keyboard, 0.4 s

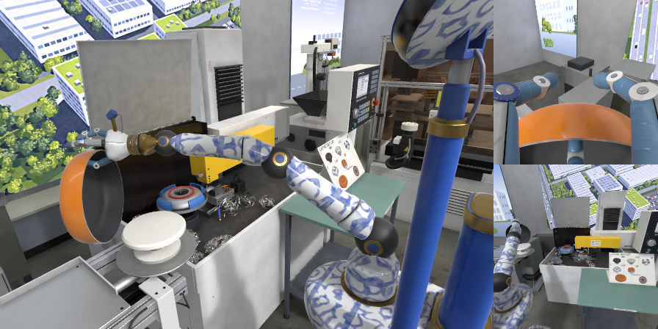R -492 259 808, -100 0 -4, -4 50 87, 48, tips 0 -32 146, 28 16 146, -28 16 147. Base. Camera 947, -1 38 93, 100 4 0

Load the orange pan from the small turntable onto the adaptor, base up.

> x15 middle 0 1 0 B 15 -3 0.0
